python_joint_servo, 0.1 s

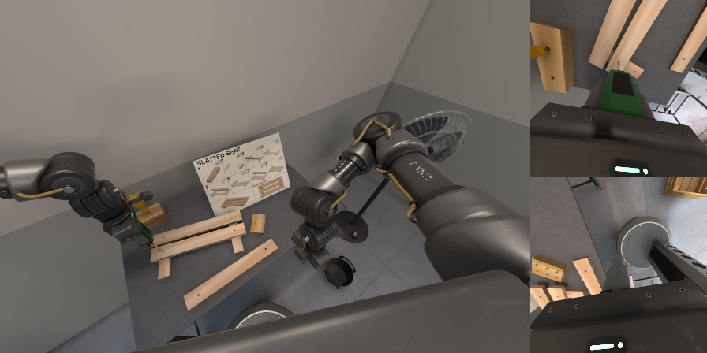R joints 84 18 -123 137 -69 -29 91, 298 -178 139, 0 0 -100, -91 -41 0, 0. L joints 99 49 -121 117 -66 -5 90, 442 346 203, 0 0 -100, -90 -43 0, 42. Torso joints 893. Base. Camera 128 -13 767, 66 -12 -75, -17 -98 0
right.servo_j([1.471, 0.316, -2.150, 2.389, -1.197, -0.502, 1.587])
right.gripper.move(0.000)
left.servo_j([1.736, 0.861, -2.113, 2.037, -1.150, -0.086, 1.575])
left.gripper.move(0.042)
torso.move(0.893)
base.move(0.000, 0.000, 0.000)

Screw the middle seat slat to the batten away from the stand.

right.servo_j([1.470, 0.316, -2.151, 2.390, -1.197, -0.504, 1.588])
left.servo_j([1.734, 0.864, -2.113, 2.049, -1.151, -0.094, 1.582])
left.gripper.move(0.032)
